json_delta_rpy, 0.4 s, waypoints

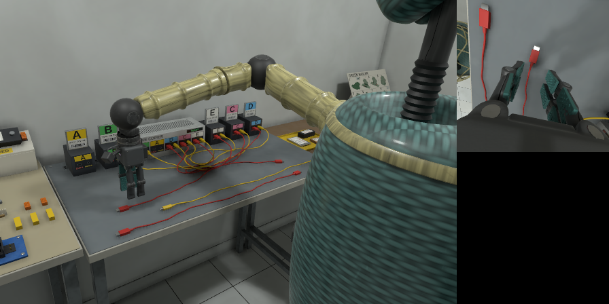R 714 -117 64, 0 0 -100, 87 -49 0, 44. Base. Camera 113 577 598, 36 -84 -41, -91 -42 6

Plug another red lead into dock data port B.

{"arm": {"position": {"x": 1.9, "y": 14.0, "z": -0.8}, "rotation": {"roll": 0.3, "pitch": -0.2, "yaw": -0.1}}, "base": {"forward": 0.2, "left": 0.0, "turn_left": 0.0}}
